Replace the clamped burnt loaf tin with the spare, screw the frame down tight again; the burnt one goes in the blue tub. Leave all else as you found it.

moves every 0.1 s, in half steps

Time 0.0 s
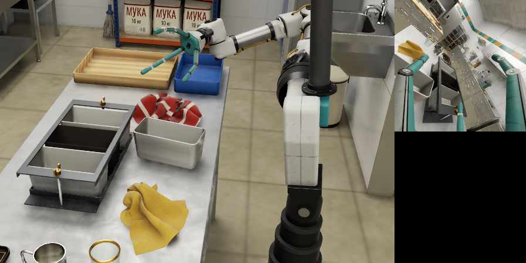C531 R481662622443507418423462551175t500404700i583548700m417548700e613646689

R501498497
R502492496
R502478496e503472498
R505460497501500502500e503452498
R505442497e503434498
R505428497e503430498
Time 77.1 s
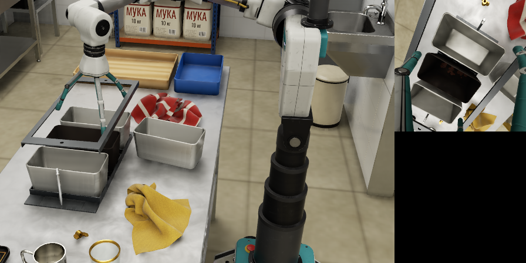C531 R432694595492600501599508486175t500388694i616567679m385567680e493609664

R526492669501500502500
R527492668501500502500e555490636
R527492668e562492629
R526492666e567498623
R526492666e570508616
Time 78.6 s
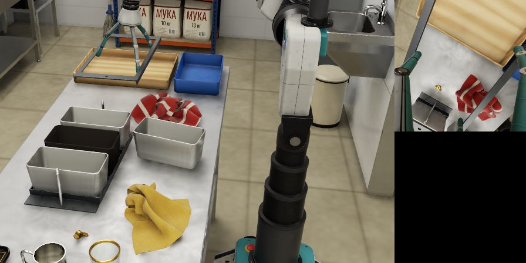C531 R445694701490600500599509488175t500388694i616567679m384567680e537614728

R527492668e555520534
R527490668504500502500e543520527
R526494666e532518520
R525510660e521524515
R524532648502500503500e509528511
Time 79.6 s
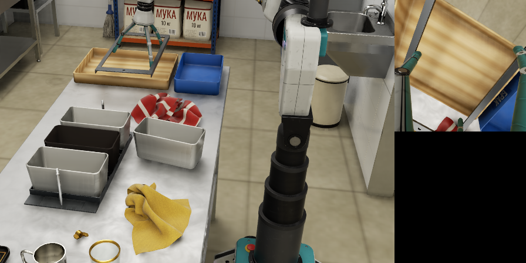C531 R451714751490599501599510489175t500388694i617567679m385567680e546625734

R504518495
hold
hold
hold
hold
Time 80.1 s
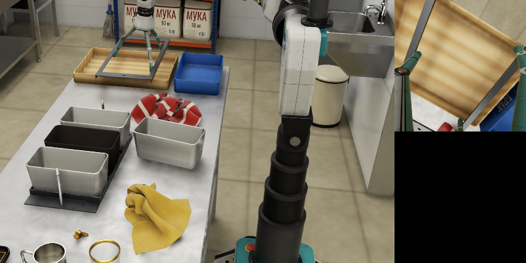C531 R451717750490599501599511489175t500388694i617567679m385567680e546626734

hold
hold
R504488495
hold
hold
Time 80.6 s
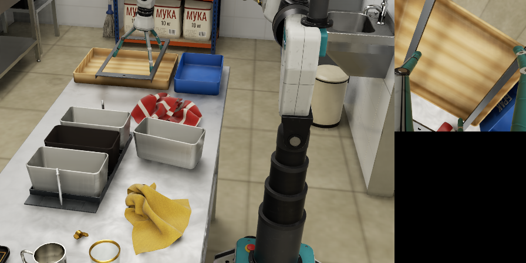C531 R451717750490599501599511489175t500388694i617567679m385567680e546626734

hold
hold
hold
hold
hold
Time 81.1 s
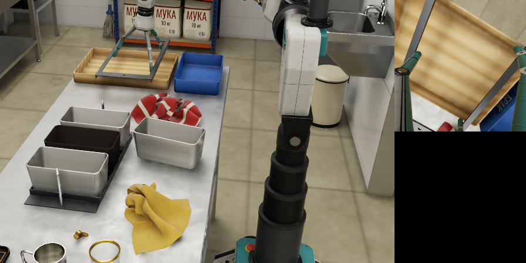C531 R451717750490599501599511489175t500388694i617567679m385567680e546626734

R502494496
R502498496
R502502496
R503504498
R503506498
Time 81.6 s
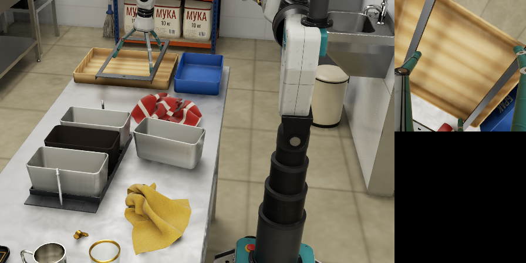C531 R451718750490599501599511489175t500388694i617567679m385567680e546626734

R502506496
R502504496
R502504496
R504502495
R504504495
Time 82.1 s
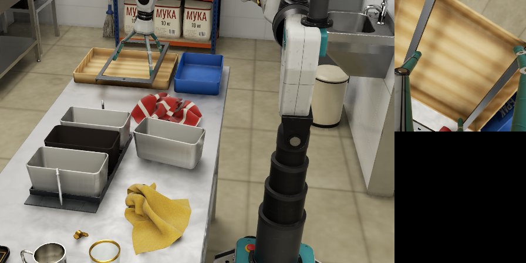C531 R451721750490599501599511489175t500388694i617567679m385567680e546627734

R504502495
R502504496
R503502498
R503490498
hold
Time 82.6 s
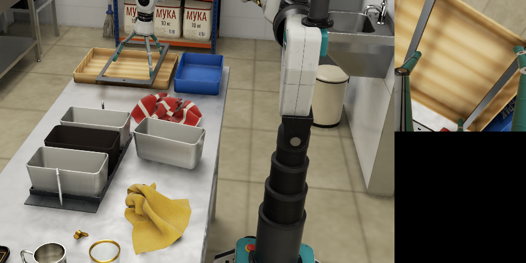C531 R451722750489599501599511489175t500388694i617567679m384567680e545628734

hold
hold
hold
hold
Rt500513504i464479520m535479519
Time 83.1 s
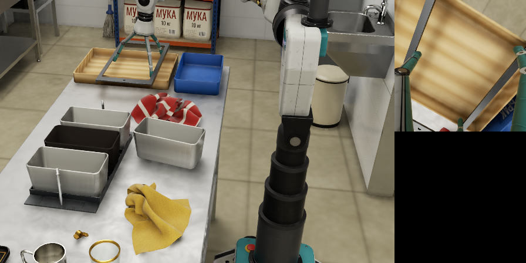C531 R451722750489599501599511489175t500388694i617567679m385567680e546628734

R502488496t500524506i459476520m540476520
Rt500527506i462475517m537476517
R505500497t500518503i483488504m518488504
Rt500513501i488493501m511493501
R503498498t500512500i489494500m510494500
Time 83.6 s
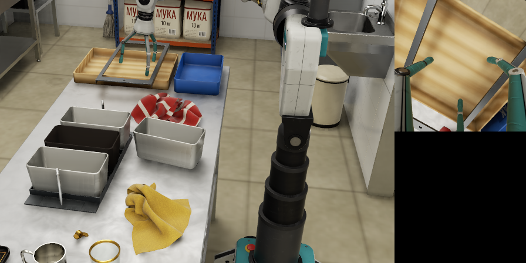C531 R451721750489599502599511489149t500419700i570540700m430540700e546628734

Rt500511500i490495500m509495500
R502492496t500508501i488493502m512493502
R502486496t500528500i464479499m537479499
R502478496t500502500i497498500m503498500
R503466498t500492498i512507498m489507498
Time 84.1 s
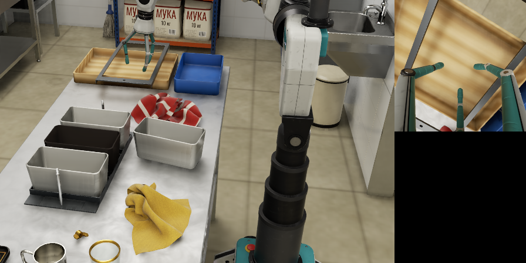C531 R451720750489599502599511489085t500445700i540523700m460523701e546627734

R503452498t500485499i521512499
R503436498m492505499
R503420498499500503500
R504392495500500507500
R505368492501500509500
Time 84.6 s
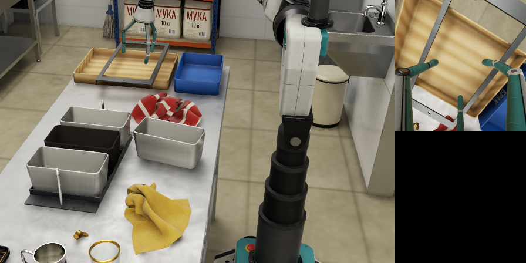C531 R451707750487599501599513489127t500430699i560535699m440535700e549623735

R500354471502502511500
R494362442503502512500e518458502
R485398400503502512500e512466500
R480438365503500512500e501478497
R476472344500500512500e488484493
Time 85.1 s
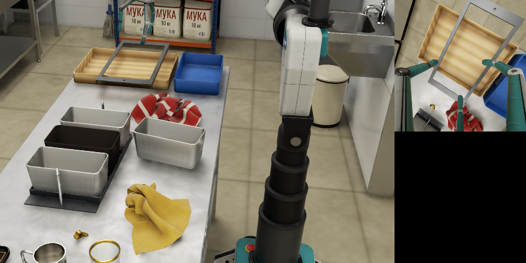C531 R449684737479598504597521488127t500430699i560535699m440535700e554616736

R472488335500500512500
R473496332500500512500
R473496329500500512500
R473498329500500512500
R473498329500500512500e441476467
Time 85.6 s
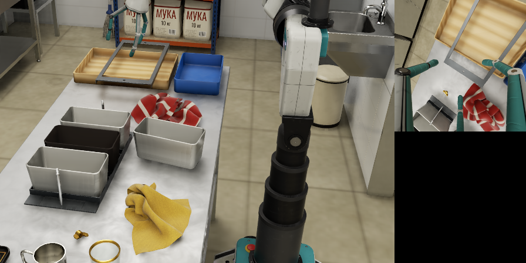C531 R442682704471595505595530488127t500430699i560535699m440535700e546612732

R473498329500500512500e433472460
R473498329500500512500e426474452
R473498329500500512500e421474444
R473498329500500512500e418474436
R473498329500500512500e415476427
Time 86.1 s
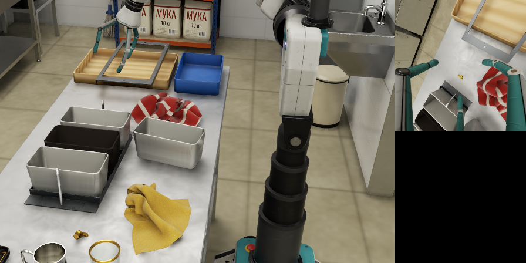C531 R436682669463593506592537488127t500430699i560535699m440535700e530606721

R473498329500500512500e413476416
R473498329500500512500e414476408
R473500329500500512500
R474500331500500512500
R473500332501500513500
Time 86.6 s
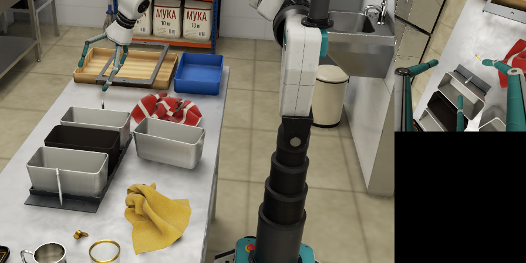C531 R429682635456590507589544488127t500430699i560535699m440535700e512601701

R473498332501500513500
R473498329501500513500e435490366
R473498329500500512500
R473500332500500512500
R475514343500500512500
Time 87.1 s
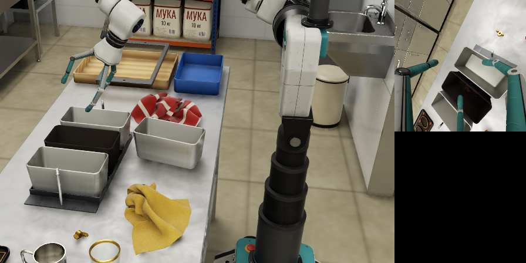C531 R422682601449586508585551488127t500430699i560535699m440535700e498599672

R479530361500500512500
R485544395500500512500
R493550431
R498536463500500507500
R499520484
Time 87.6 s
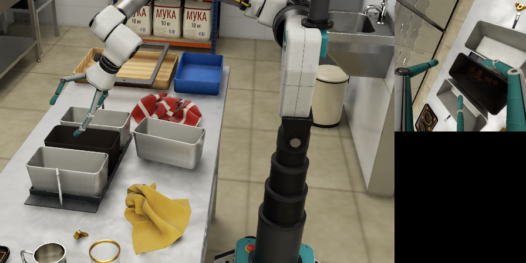C531 R419690580444582509582557488127t500430699i560535699m440535700e493604653

R501506494
hold
hold
hold
hold
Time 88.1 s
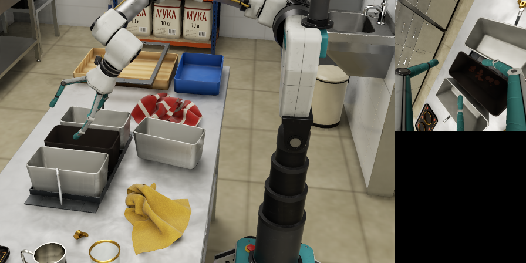C531 R419691580443582508581557488127t500430699i560535699m440535700e493605653

hold
R502500499
hold
R500500500
hold
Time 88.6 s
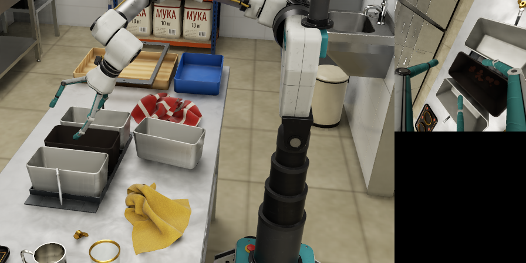C531 R419691580443582508581557488127t500430699i560535699m440535700e493605653

hold
hold
hold
hold
hold
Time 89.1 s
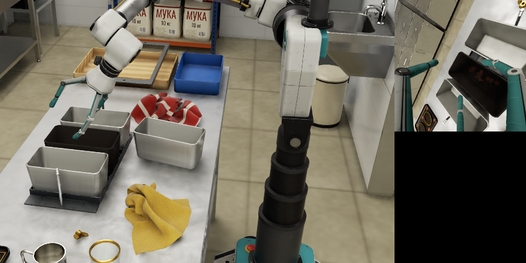C531 R418691580443582508581557488127t500430699i560535699m440535700e493605653

R503522498
R503546498
R503562498e492530491
R502560496
R502540496
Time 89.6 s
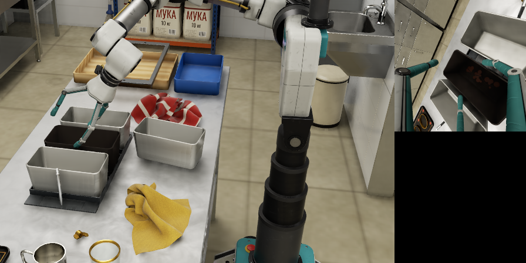C531 R418700580443582508581557488127t500430699i560535699m440535700e492609651

hold
hold
hold
hold
Ri490494500m510494500
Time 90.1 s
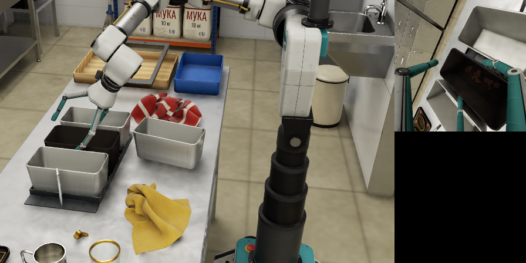C531 R419703580443582508581557488127t500430699i560535699m440535700e491610651

Ri475486500m525485500
Ri476486500m525485500
Ri474487499m526487499
Ri473491499m526490499
Rm525493499
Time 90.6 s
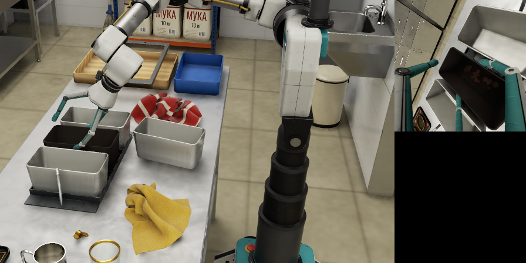C531 R419703580443582508581557488116t500430699i556527700m445527700e491610651

Ri474493499
hold
hold
R500474500
R500450500
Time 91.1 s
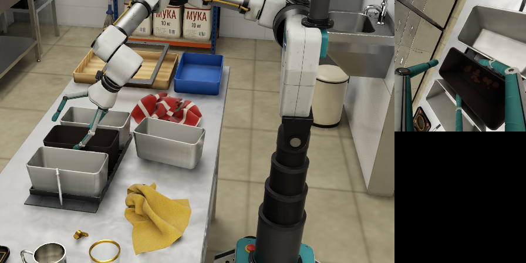C531 R419703580443582508581557488116t500430699i556527700m445527700e491610651

R500420500
R503396498
R503368498500502500500
R504348500500506500500
R515346519500516500500
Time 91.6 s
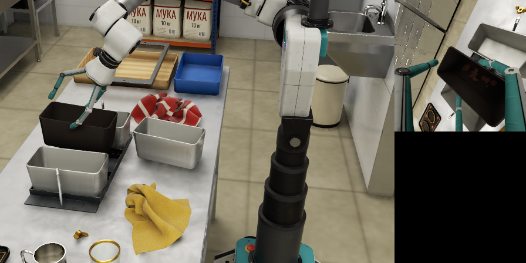C531 R418682581443582509581558487116t500430699i556527700m445527700e494600654

R528364544500524500500e530428521
R547406584500530500500e533438550
R561450617502532499500e535454580
R568480642502532499500e537468602
R569492651501532497500e542476609
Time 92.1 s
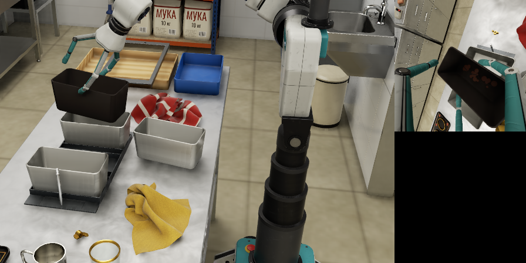C531 R427664599446582519577558472116t500430699i556527700m445526700e501588665

R567494652501532497500e545482611
R565494653501532497500e550488611
R562496655502532499500e554494610
R558496656502532499500e561498609
R556496657502532499500e564504606
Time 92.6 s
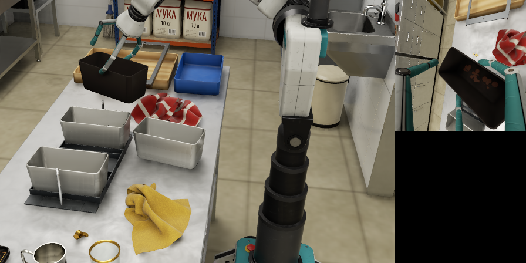C531 R440664632451582531569558456116t500430699i556527700m445526700e512585689

R556496657502532499500e570508605
R558496656501532497500e576512603
R558496656501532497500e581516600
R562496655501532497500
R564496654502532499500
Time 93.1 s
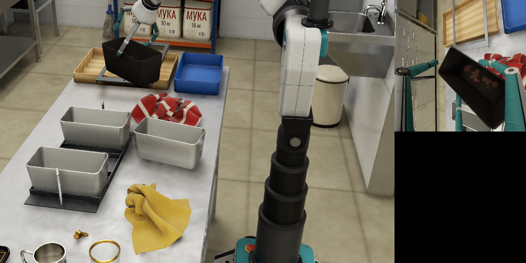C531 R451664666460582540558557442116t500430699i555527700m445526700e528587710

R570496650502532499500
R574494648500532500500e603536586
R582494645500532500500e610542582
R588494641500530500500e616548577
R597496635502530499500
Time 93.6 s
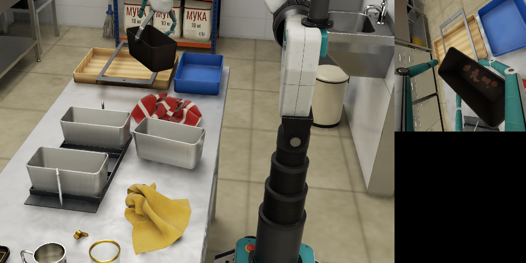C531 R467664698469582548543557430116t500430699i556527700m445526700e549595728

R603496631502528499500
R610496626502528499500
R615496623502528499500
R619496618502528499500
R622498612501526497500
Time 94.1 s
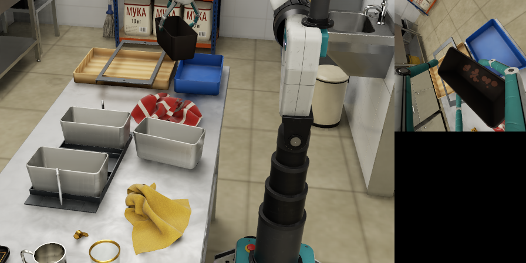C531 R489664726479582553529557423116t500430699i556527700m445526700e575612740

R623508606501524497500
R618526598502522499500
R592564572502518499500
R559596543502512499500
R528600518
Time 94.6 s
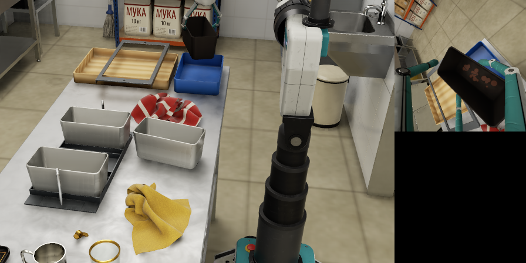C531 R510673744487582555519557420116t500430699i556527700m445526700e596636742

R511584502
R505552497
hold
hold
hold
